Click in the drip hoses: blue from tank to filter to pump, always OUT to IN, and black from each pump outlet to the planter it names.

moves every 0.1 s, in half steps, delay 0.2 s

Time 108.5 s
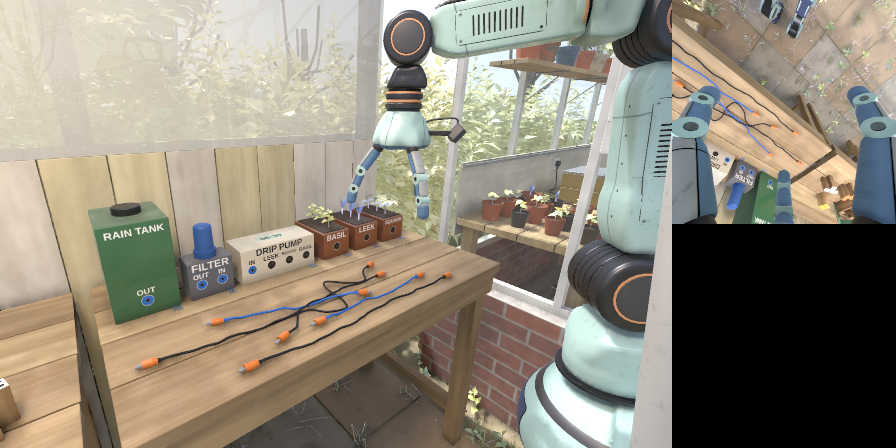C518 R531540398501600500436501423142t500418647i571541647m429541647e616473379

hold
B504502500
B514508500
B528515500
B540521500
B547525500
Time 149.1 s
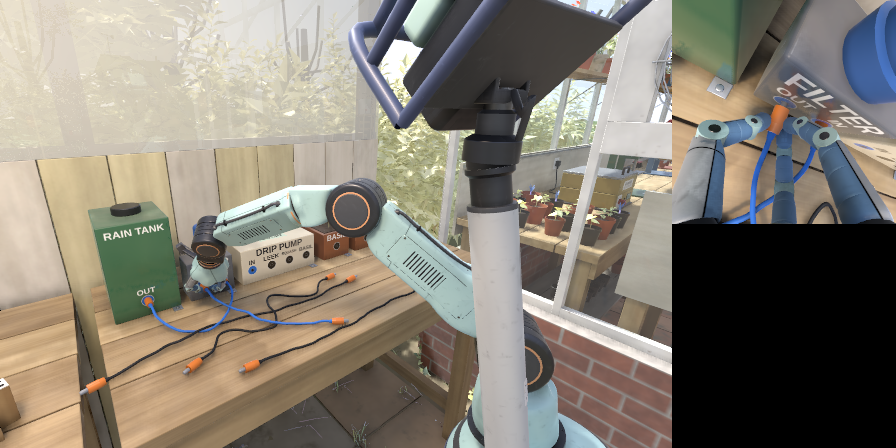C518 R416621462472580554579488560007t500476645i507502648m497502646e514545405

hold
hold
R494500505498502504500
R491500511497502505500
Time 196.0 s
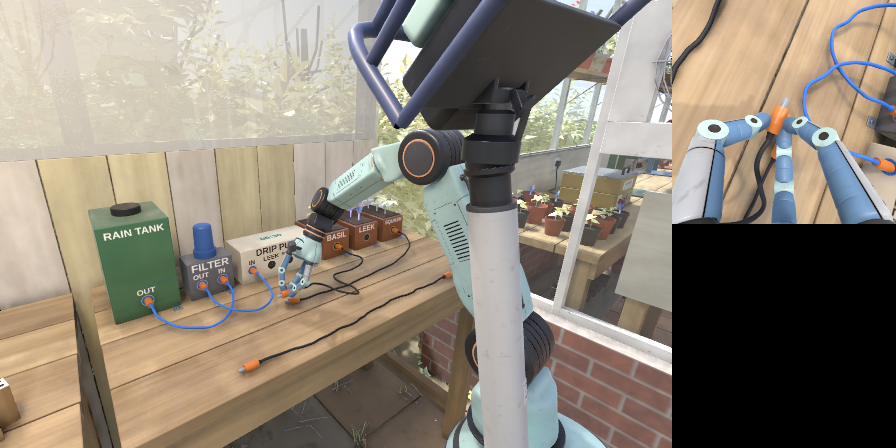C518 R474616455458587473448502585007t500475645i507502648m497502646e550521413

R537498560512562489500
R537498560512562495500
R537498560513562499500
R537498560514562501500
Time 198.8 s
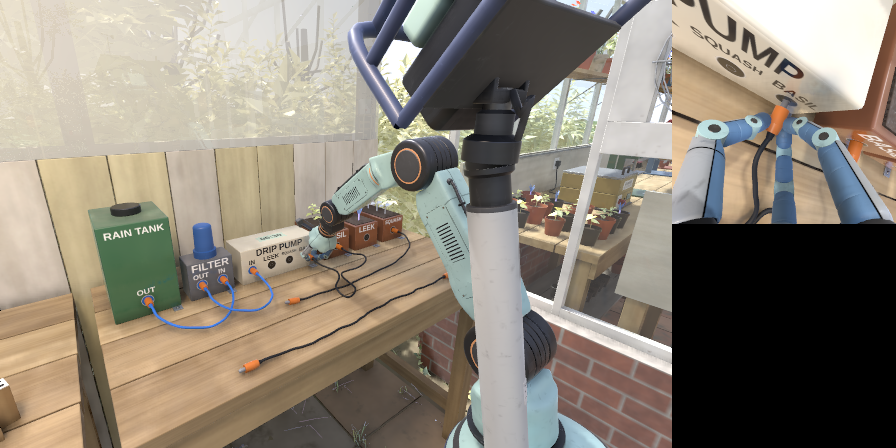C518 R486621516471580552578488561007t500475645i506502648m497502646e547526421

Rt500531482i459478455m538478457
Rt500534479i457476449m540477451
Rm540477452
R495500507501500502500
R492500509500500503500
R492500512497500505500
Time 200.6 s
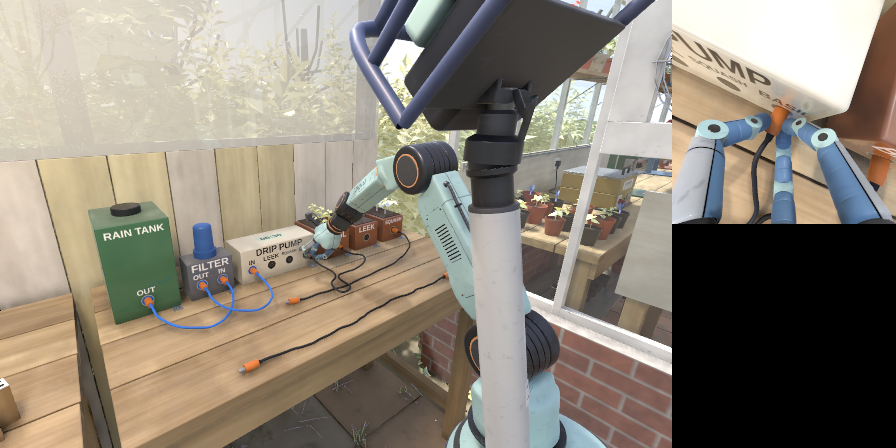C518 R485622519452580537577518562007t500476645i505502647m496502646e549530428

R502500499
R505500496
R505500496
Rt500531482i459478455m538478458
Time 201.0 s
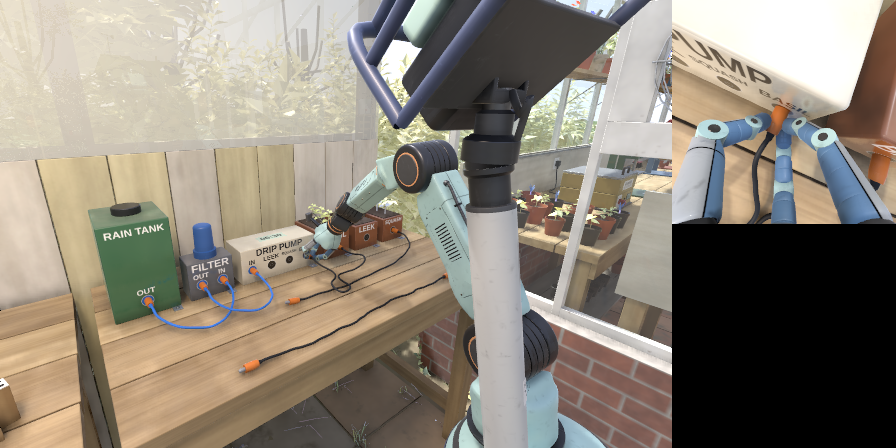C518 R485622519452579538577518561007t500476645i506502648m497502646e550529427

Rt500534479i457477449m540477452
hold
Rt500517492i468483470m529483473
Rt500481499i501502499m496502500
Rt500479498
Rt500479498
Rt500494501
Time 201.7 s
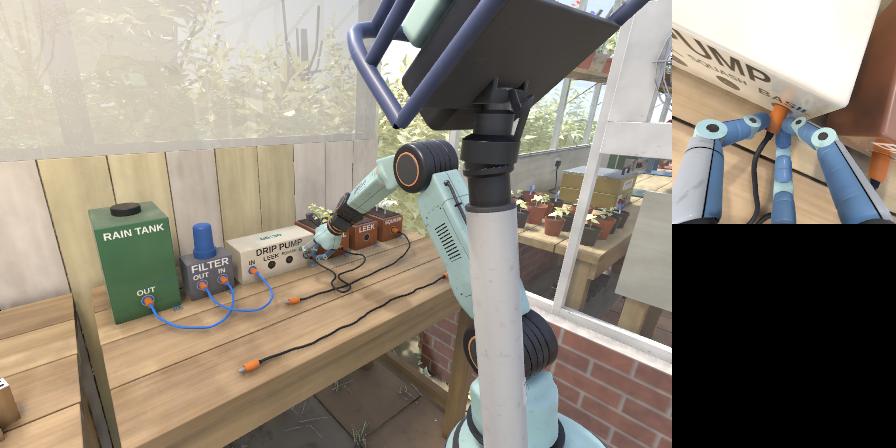C518 R485622519452579538577518561010t500472645i507501648m496501646e550529427

Rt500506502
Rt500510503
hold
Rt500504501
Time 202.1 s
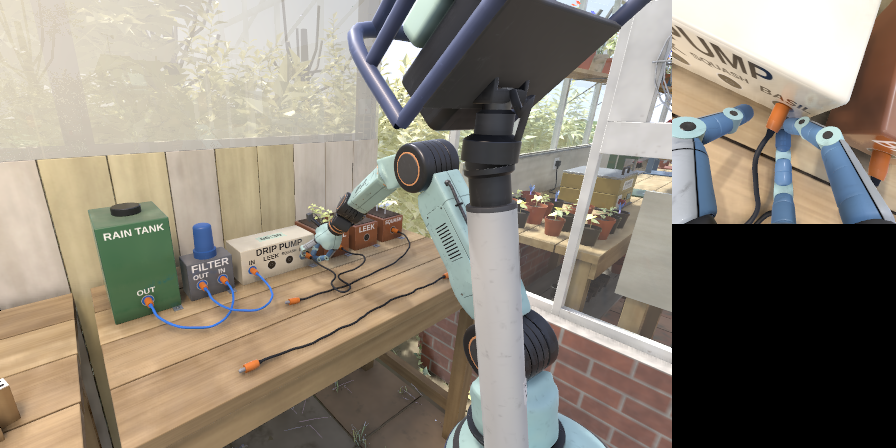C518 R485622518452579538577518561024t500457645i507504647m492503646e550528427

hold
hold
hold
R511486498
R525468492
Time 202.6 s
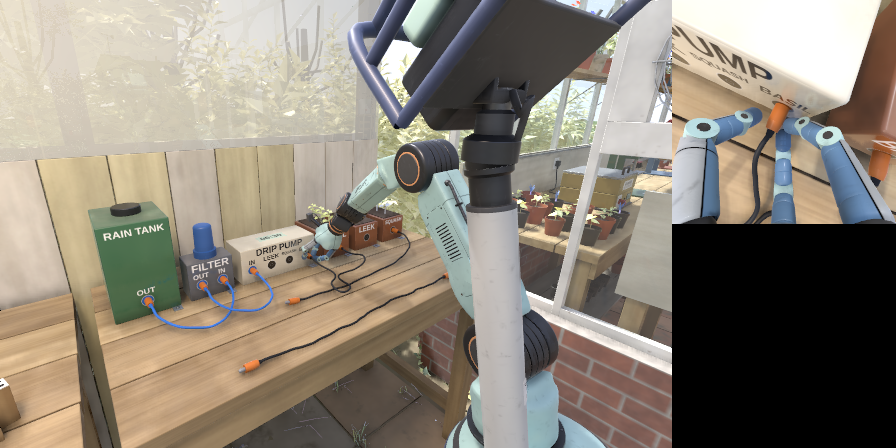C518 R485622518452579538577518561019t500464646i507504647m492503646e550528427

R536448474500492497500
R538436453501480492500
R518452433501462486500
R492474424503448482500
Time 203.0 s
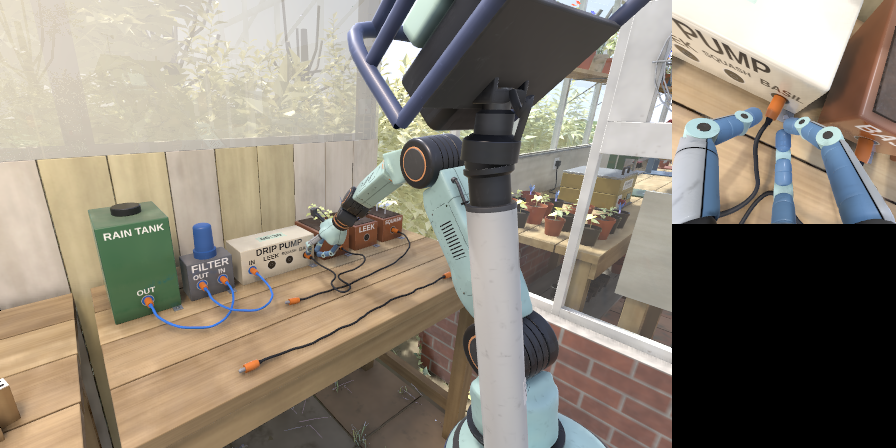C518 R491613514452580536575516564019t500464646i507504647m492503646e555522419

R476494428501440483500
R473500433501438486500
R471502437502438490500
R470504441502436493500
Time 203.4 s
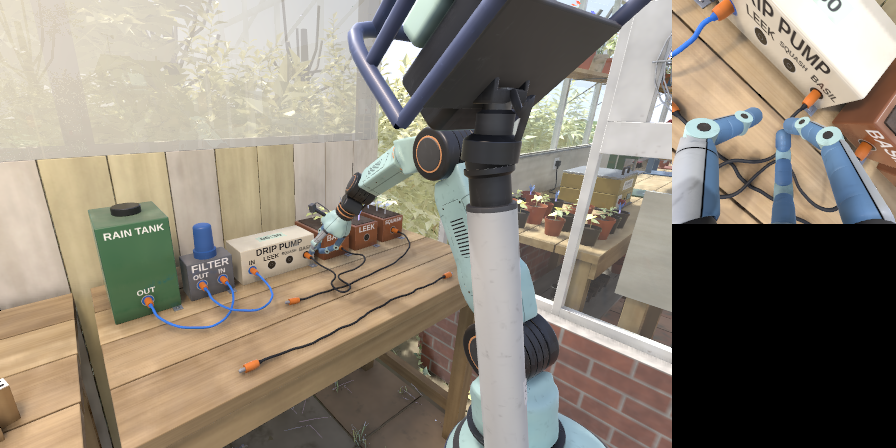C518 R490608500451584521551508586019t500464646i507504647m492503646e557520415

R471506443503438497500
R470508441503438500500
R468508440502438506500
R469512437502438509500
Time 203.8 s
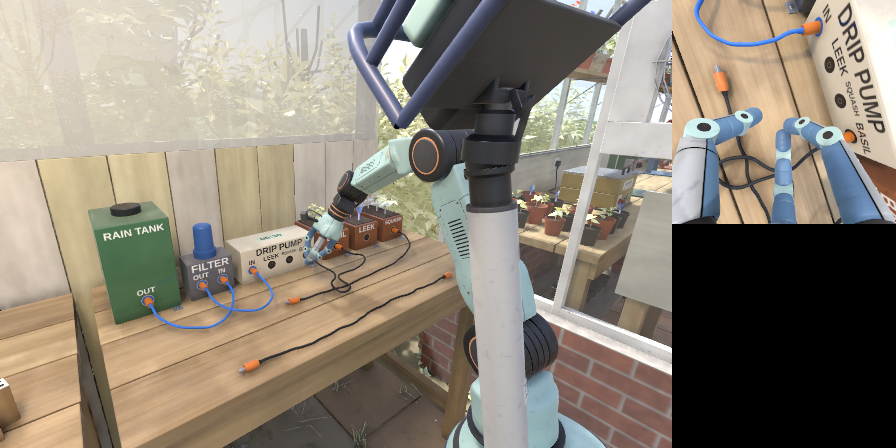C518 R484609486450587499506504600019t500464646i507504647m492503646e555521416

R466526434502442511500
R466538434502448511500
R479546458501466510500
R491548484500484506500
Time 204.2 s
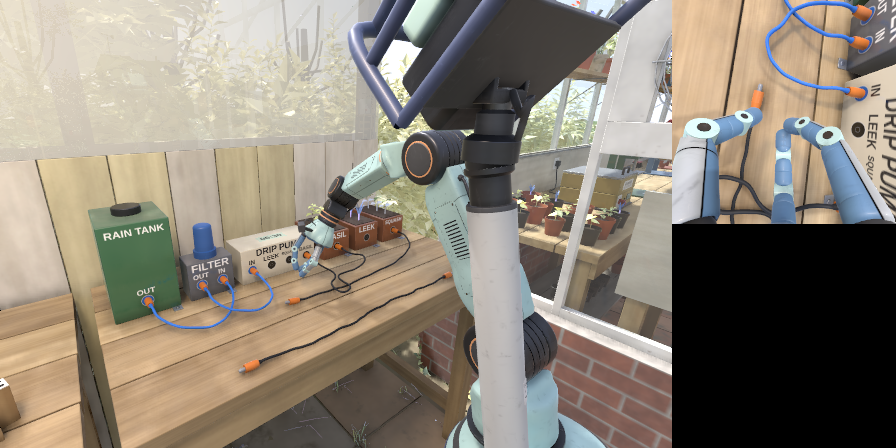C518 R476613469450583476457500590019t500464646i507504647m492503646e550524418

R499538498
R500526500
hold
hold
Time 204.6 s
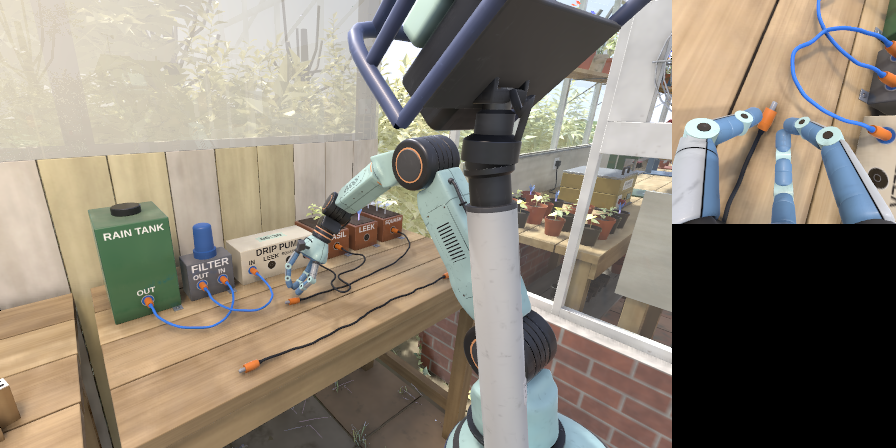C518 R474622465451582470446498584019t500464646i507504647m492503646e548526421

hold
R501514502497498505500
R504526502492496512500
R504530502
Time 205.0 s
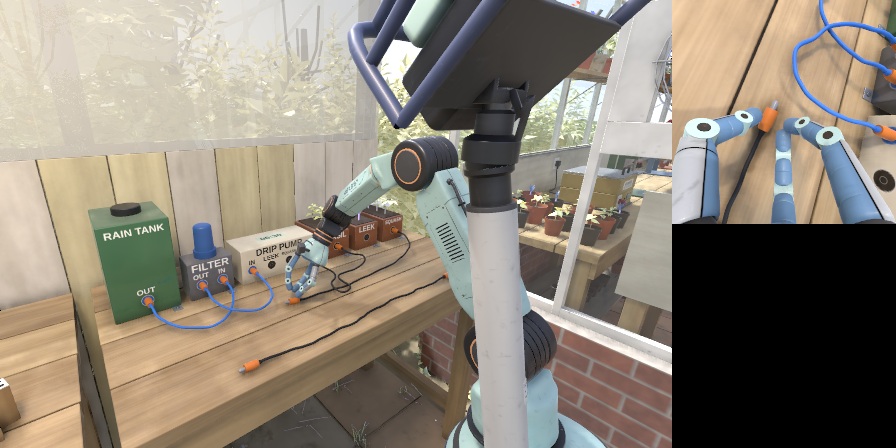C518 R474623465451582471447498585019t500464646i507504647m492503646e547526421

R501530502
R499524498
R500516500
Rm499501501
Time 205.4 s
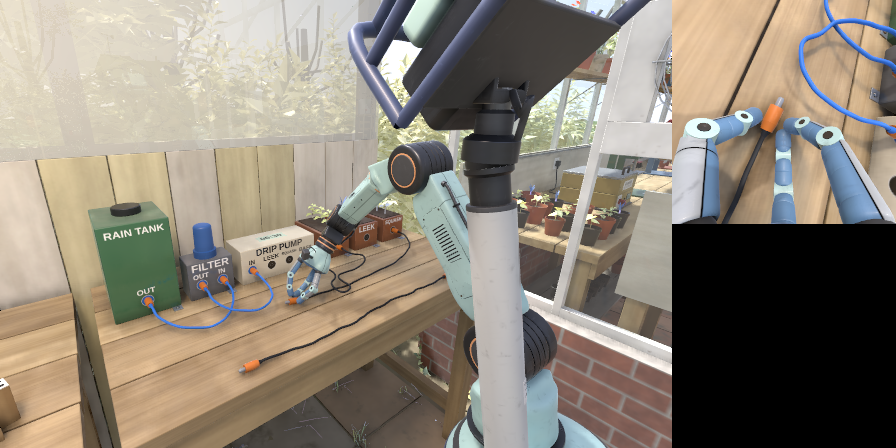C518 R475630465447578467445498584018t500464646i507504647m493503646e546530426

R500508500500500500500m496502503
Rm494503504
Rm492504505
Rt500504500i495498499m501499501
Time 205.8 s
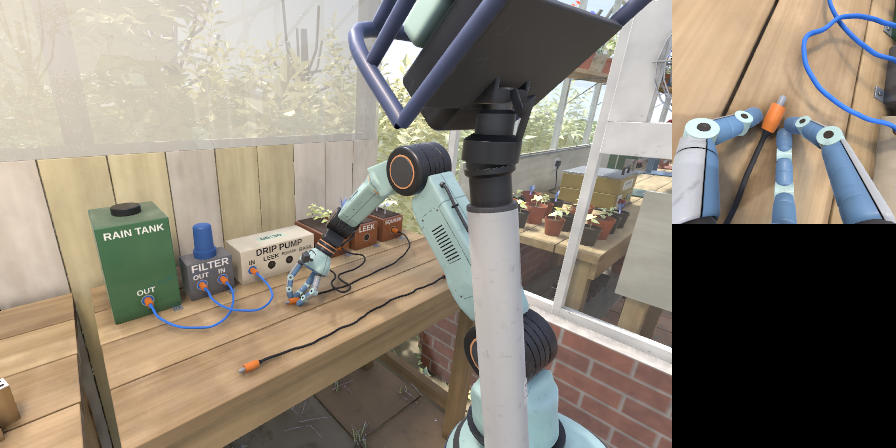C518 R475630465447578467445498584018t500465646i508504647m495503645e546530426

hold
Rt500504500
Rt500505500
hold
Rt500505500
Rt500505500
Rt500506500
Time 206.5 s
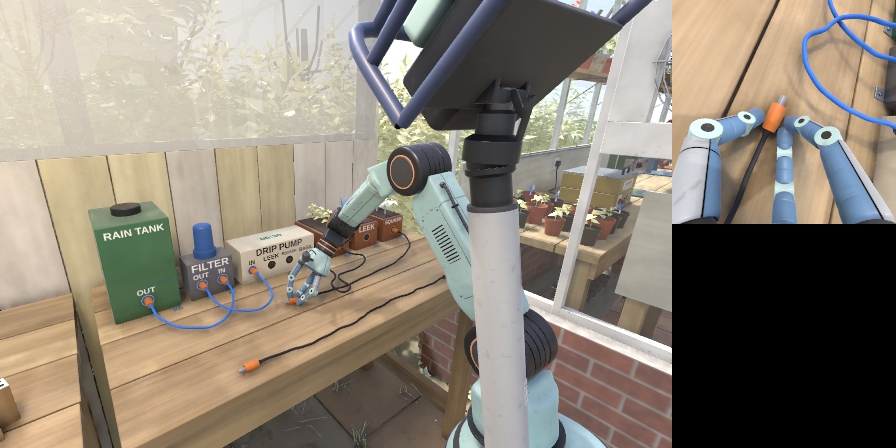C518 R475630465447578466445499584015t500467647i509503649m496503646e546530426

R497508500
Rt500507499
Rt500507499
Rt500504499
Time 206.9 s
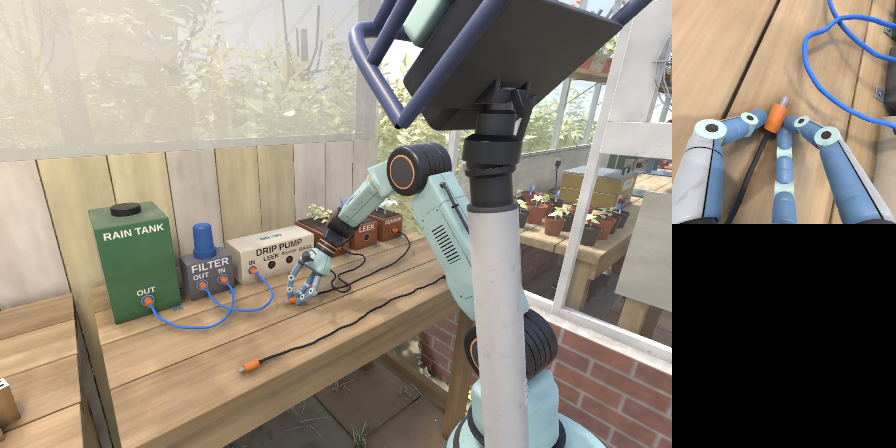C518 R475630465447578466445499584013t500471647i509503648m496503646e546530426

Rt500515494i478489485m516490488
Rt500528485i464481467m531482470
Rt500537477i457477450m539478454
hold
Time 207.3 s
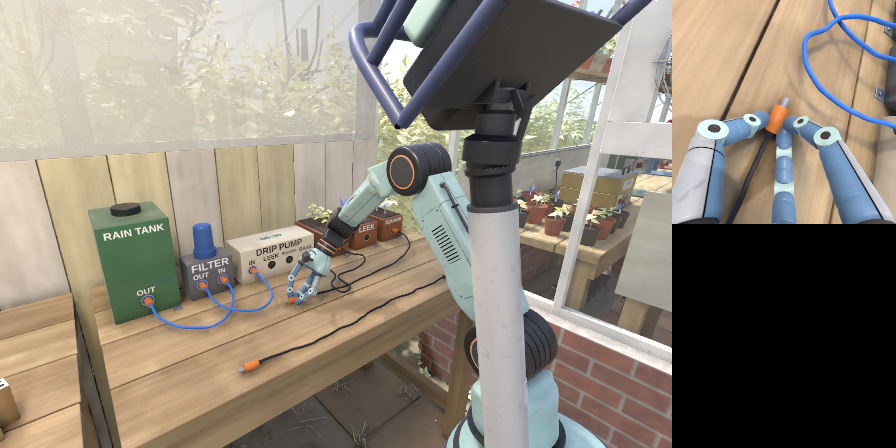C518 R475630465447578466445499584009t500474646i507502648m497502646e546530426

R498504501m537479456
Rt500534479
hold
hold
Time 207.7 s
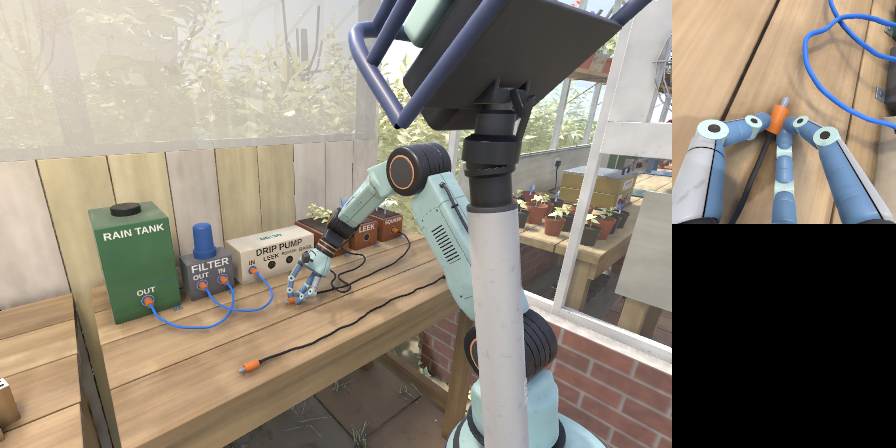C518 R475630465447578466445499584007t500476645i507502647m498502645e546530426

R498484501
R500462503502504499500
R505446509501520489500t500530484i461480460m533480464
R510440518503540479500t500524488i465482468m528483472
R514452528503552476500
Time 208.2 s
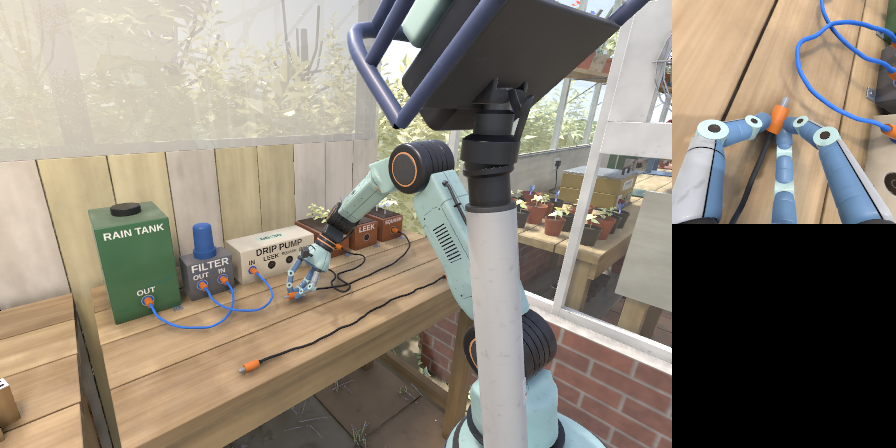C518 R475623467447580470451500587007t500476645i507502647m498502645e548527422

R516470536504558478500t500527487i464481466m530482470
R517484541507560481500
R517490538508560485500t500530483i461480460m533480464
R516494536508562488500t500533480i458479454m536479459
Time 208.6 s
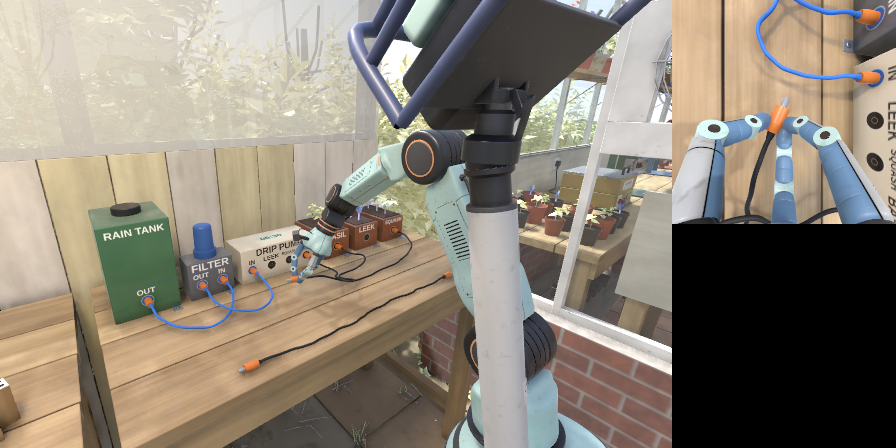C518 R478617473453588491485502599007t500475645i507502647m498501645e551522416

R515498535509562492500t500535479i457478451m537479456
R512498538511562498500
R512500538511560501500
R506502537513554502500
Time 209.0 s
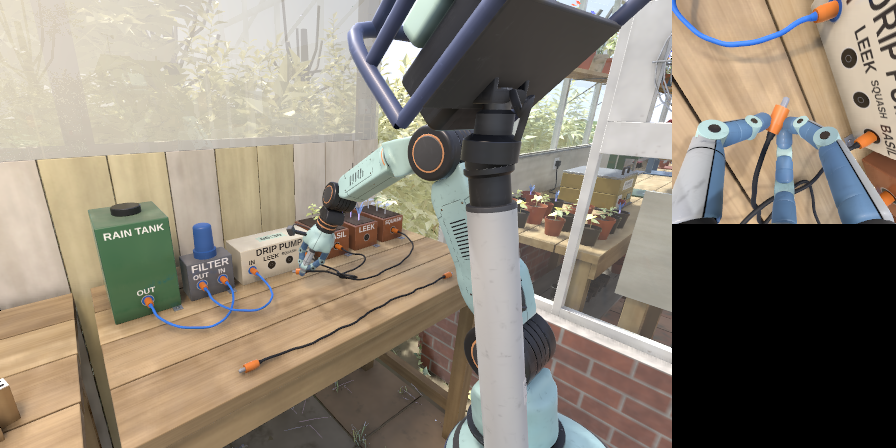C518 R482616482462591517531495595007t500476645i507502647m498502645e553519410

R502506536512548505500
R494510535512544508500
R489514536512538508500t500532481i459478455m535479460
R481518533508528506500i458478454m535479459
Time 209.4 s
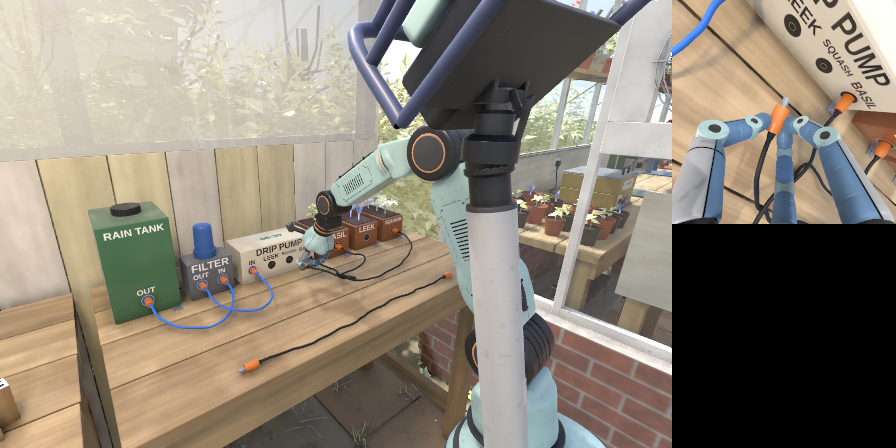C518 R483616491470587538565489576007t500476645i507502647m498502645e553519409

R477520531504518505500t500534479i457478451m537478456
R480516526503510503500t500530483i461480459m533480464
R488510516t500525488i465482469m528483473
R495504507
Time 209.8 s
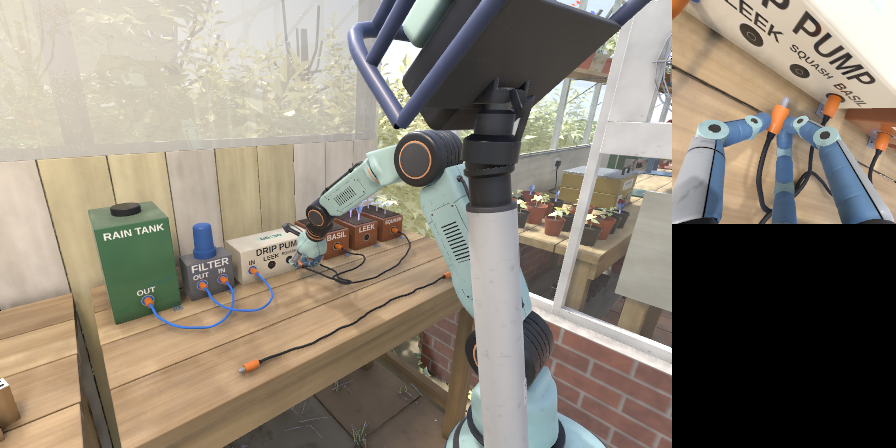C518 R479620498475584548578488562007t500476645i507502647m498502645e547522413

Ri465482468
hold
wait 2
R495500507
R489498512501502502500
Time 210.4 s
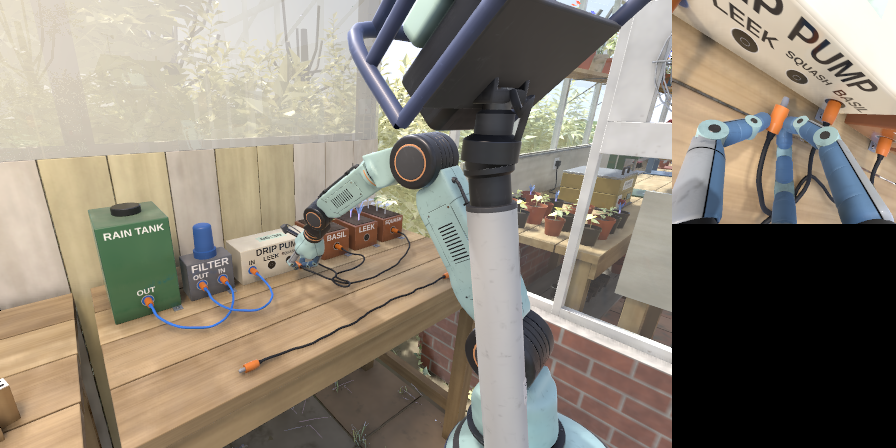C518 R478621500475584548578488561007t500475645i507502648m498502645e546524415

R485498516
R483500517
R488500516
R491500514503500500500
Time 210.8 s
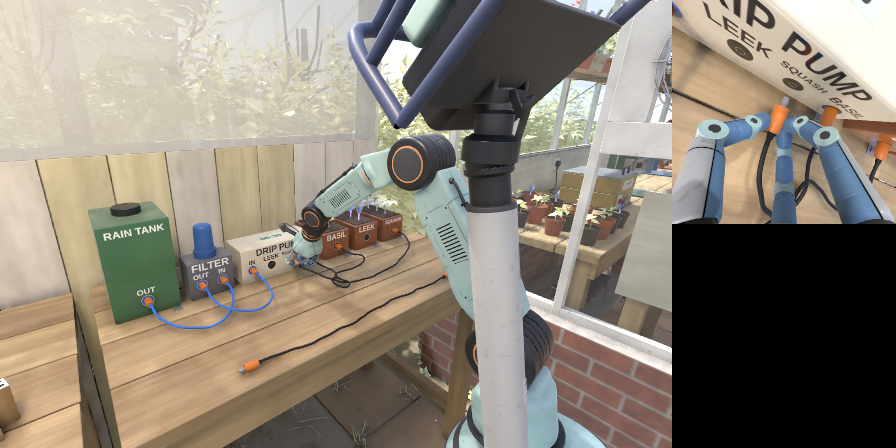C518 R476621502475583549579488561007t500475645i507502648m498502645e544525416

R492500509
R492500509
R491498511
R491498511m529483472
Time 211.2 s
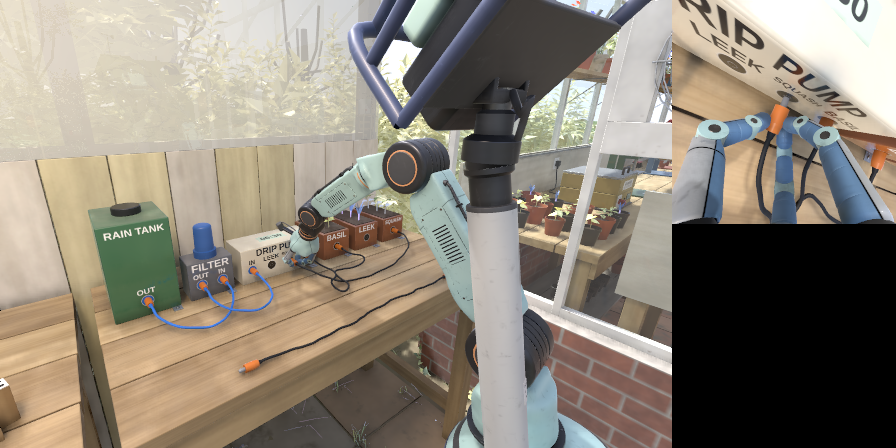C518 R473621505475583550579487560007t500475645i507502648m498502645e542527418

Rt500528485i462480463m532481467
R494500508t500532482i460479457m535479461
Rt500535479i458478451m537478456
hold
